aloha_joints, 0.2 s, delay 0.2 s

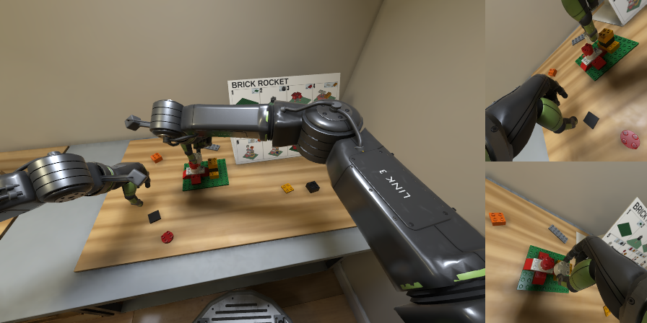R joints 95 -8 -93 74 -121 89 -88, 517 132 130, -1 0 -100, 99 -16 -1, 15, tips 15 25 124, 15 67 125, 7 44 63, -10 43 56, -22 42 51. L joints 74 77 -76 137 54 -74 64, 398 267 103, -1 0 -100, -100 1 1, 28, tips 15 -17 124, 15 -77 125, 6 -43 74, -10 -40 66, -22 -39 59. Torso joints 306. Base. Head -2 46. Camera 102 1 526, 69 -3 -72, -3 -100 0
[1.291, 1.339, -1.326, 2.395, 0.940, -1.289, 1.113, 0.29, 0.015, -0.017, 0.124, 0.015, -0.077, 0.125, 0.006, -0.043, 0.074, -0.010, -0.040, 0.066, -0.022, -0.039, 0.059, 1.651, -0.140, -1.628, 1.293, -2.116, 1.548, -1.530, 0.16, 0.015, 0.025, 0.124, 0.015, 0.067, 0.125, 0.007, 0.044, 0.063, -0.010, 0.043, 0.056, -0.022, 0.042, 0.051, 0.306, 0.000, 0.000, 0.000, -0.034, 0.801]

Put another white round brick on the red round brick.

[1.293, 1.338, -1.325, 2.396, 0.944, -1.292, 1.113, 0.29, 0.015, -0.016, 0.124, 0.015, -0.076, 0.125, 0.006, -0.043, 0.074, -0.010, -0.040, 0.066, -0.021, -0.039, 0.059, 1.643, -0.200, -1.641, 1.190, -2.122, 1.488, -1.582, 0.01, 0.016, 0.037, 0.121, 0.016, 0.055, 0.122, 0.007, 0.045, 0.063, -0.010, 0.044, 0.056, -0.022, 0.042, 0.051, 0.305, 0.000, 0.000, 0.000, -0.033, 0.801]
